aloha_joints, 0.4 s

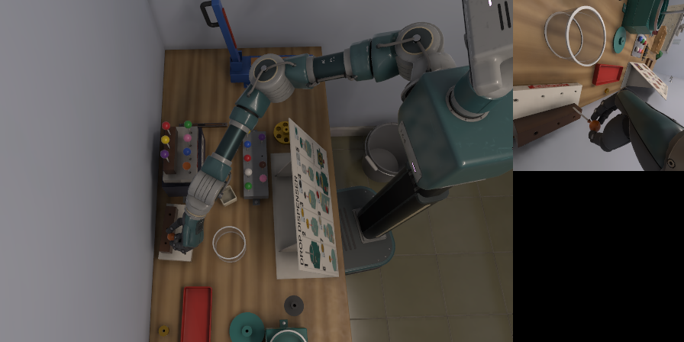R joints 64 18 -88 65 -118 31 104, 697 40 148, 80 -7 -60, -23 89 -41, 17, tips 15 27 124, 24 58 126, 6 59 125, -10 42 57, -21 41 52. Torso joints 873. Camera 514 282 1268, -7 -33 -94, -98 19 1
[1.118, 0.314, -1.529, 1.138, -2.068, 0.547, 1.814, 0.17, 0.015, 0.027, 0.124, 0.024, 0.058, 0.126, 0.006, 0.059, 0.125, -0.010, 0.042, 0.057, -0.021, 0.041, 0.052, 0.873]

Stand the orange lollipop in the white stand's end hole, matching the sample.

[1.108, 0.303, -1.530, 1.138, -2.095, 0.546, 1.837, 0.01, 0.016, 0.035, 0.123, 0.023, 0.052, 0.124, 0.006, 0.057, 0.125, -0.010, 0.042, 0.057, -0.021, 0.041, 0.052, 0.873]
